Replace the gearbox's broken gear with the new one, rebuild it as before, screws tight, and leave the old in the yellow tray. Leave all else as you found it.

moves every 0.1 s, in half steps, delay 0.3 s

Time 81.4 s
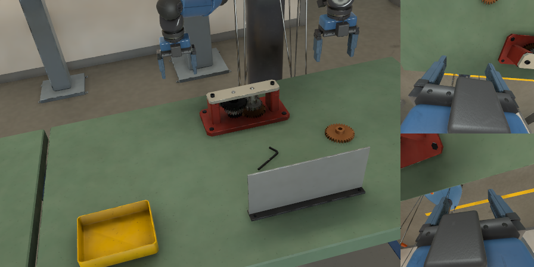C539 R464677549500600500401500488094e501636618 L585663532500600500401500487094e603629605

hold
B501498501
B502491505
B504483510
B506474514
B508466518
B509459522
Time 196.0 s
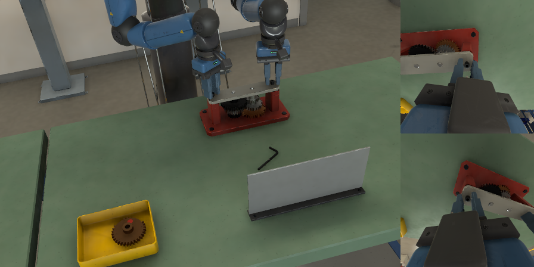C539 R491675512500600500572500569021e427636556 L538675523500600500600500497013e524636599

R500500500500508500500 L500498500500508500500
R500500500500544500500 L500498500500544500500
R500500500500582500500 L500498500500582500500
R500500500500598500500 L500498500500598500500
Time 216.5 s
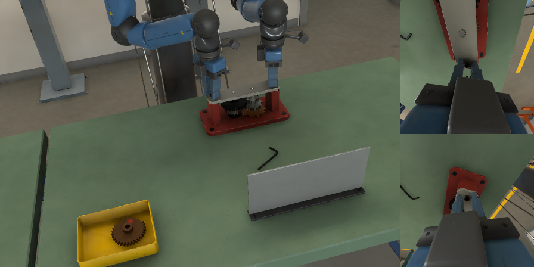C539 R491676512500600500421500561021e427636556 L538676523500600500488500599021e524636599

R500498500500392500500 L500500500499392498500
R500500500500392500500 L500498500499392498500
R500500500500394500500 L498498501498394501500
R500500500500394500500 L500500500498394501500
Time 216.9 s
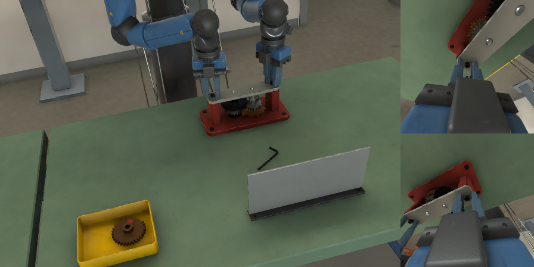C539 R491676512500600500401500484021e427636556 L538676523501600500420501560021e524636599

R500500500500392500500 L500500500500392500500
R500500500500392500500 L500500500500392500500
R500498500498394501500 L500500500500394500500
R500498500498394501500 L500500500500394500500
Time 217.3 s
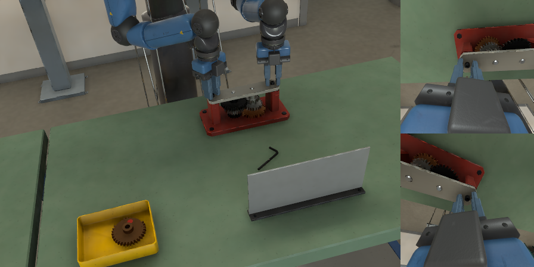C539 R491676512501600500444500417021e427636556 L538676523501600500402501482021e524636599

R500500500500392500500 L500498500498392501500
R498500501500392500500 L500498500498392501500
R498500501500392500500 L500500500500392500500
R501500502500392500500 L500500500500394500500
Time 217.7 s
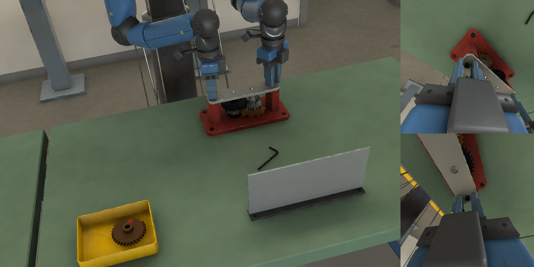C539 R491676512500600500522500402021e427636556 L538676523500600500445500416021e524636599

R500500500500394500500 L498500501500394500500
R500500500500394500500 L500500500500392500500
R500498500500392500500 L500500500500392500500
R500498500499392498500 L500498500500394500500
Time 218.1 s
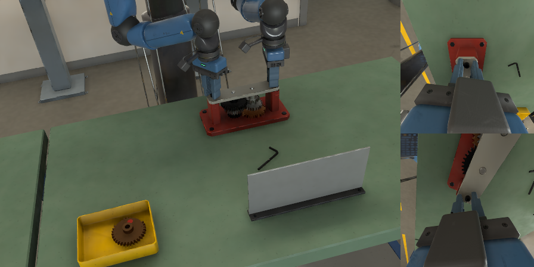C539 R491676512500600500586500449021e427636556 L538676523500600500524500403021e524636599

R500500500499394498500 L498498501499394498500
R498500501500394500500 L500500500499392498500
R500500500500400500500 L501500502500400500500
R500500500500438500500 L500500500498438501500
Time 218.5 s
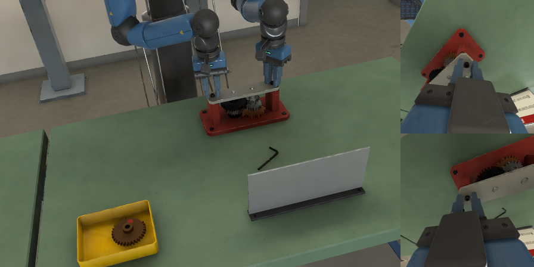C539 R491676512501600500596499528021e426636556 L538676523501600500587500451021e524636599

R500500500500478500500 L500500500
L500500500500498500500
R500498500500500500485 L500498500500500500485
hold
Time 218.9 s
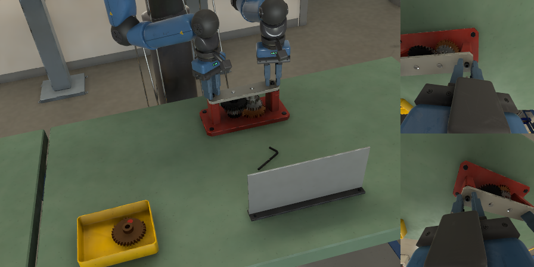C539 R491676512500600500572500569021e427636556 L538676523500600500600500497021e524636600

hold
hold
hold
hold
R500500500500508500500 L501500502502508499500
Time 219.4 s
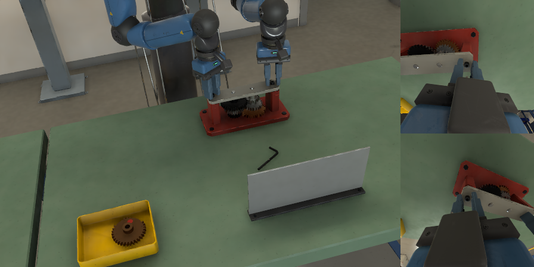C539 R491676512500600500572500570013e427636556 L538676523500600500600500497017e524636600

R500500500500544500500 L501500502502544499500
R500500500500582500500 L501500502500582500500
R500500500500600500500 L501500502500598500500
R500500500500602500500 L501500502500602500500
